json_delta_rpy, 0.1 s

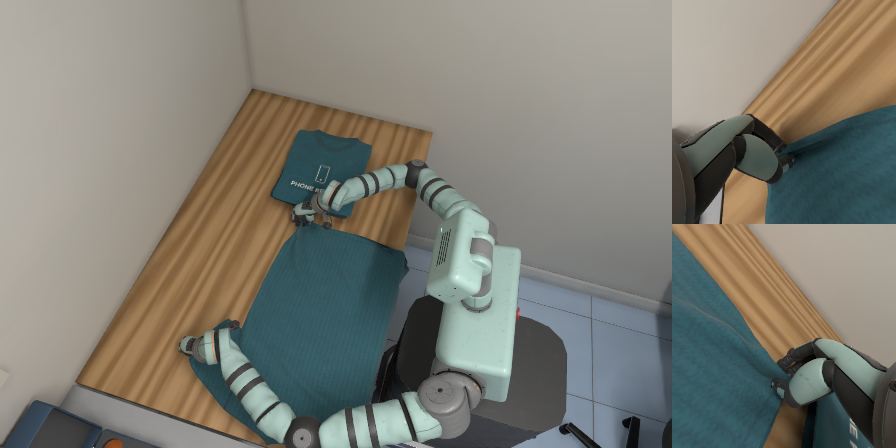R 606 -254 811, 0 0 -100, 100 0 0, 1, tips 16 36 100, 22 49 103, 4 51 104. L 740 233 811, 0 0 -100, -100 0 0, 0, tips 13 -38 100, 14 -50 104, 3 -48 103. Base. Camera 326 529 2061, 12 -54 -83, -96 -29 5

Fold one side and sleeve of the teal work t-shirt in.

{"right": {"position": {"x": 0.6, "y": -0.3, "z": 2.4}, "grip": 0.00, "thumb": {"thumb_x": 0.6, "thumb_y": 2.4, "thumb_z": -0.5}, "middle": {"middle_x": 0.2, "middle_y": -1.1, "middle_z": -0.3}}, "left": {"position": {"x": 1.1, "y": 0.1, "z": 4.5}, "index": {"index_x": -0.3, "index_y": 1.1, "index_z": 0.0}, "middle": {"middle_x": 0.6, "middle_y": 1.5, "middle_z": -0.3}}}
